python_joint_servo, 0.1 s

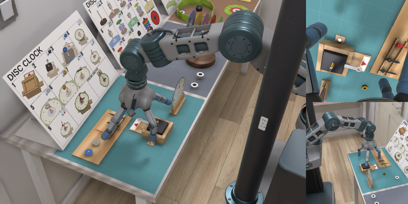R joints -27 -78 55 64 1 60 34, 77 564 84, 1 1 -100, 34 94 1, 139, tips 0 -78 158, 124 0 138, 0 80 158, -124 0 138. Torso joints 582. Base. Camera -579 80 920, 62 40 -68, 54 -84 -1
arm.servo_j([-0.474, -1.366, 0.962, 1.119, 0.019, 1.054, 0.597])
arm.gripper.move(0.139)
arm.move_thumb(0.000, -0.078, 0.158)
arm.move_index(0.124, 0.000, 0.138)
arm.move_middle(0.000, 0.080, 0.158)
arm.move_ring(-0.124, 0.000, 0.138)
torso.move(0.582)
base.move(0.000, 0.000, 0.000)

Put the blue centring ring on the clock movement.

arm.servo_j([-0.515, -1.338, 0.981, 1.091, 0.019, 1.063, 0.623])
arm.gripper.move(0.121)
arm.move_thumb(0.000, -0.067, 0.158)
arm.move_index(0.125, 0.000, 0.138)
arm.move_middle(0.000, 0.070, 0.158)
arm.move_ring(-0.125, 0.000, 0.138)
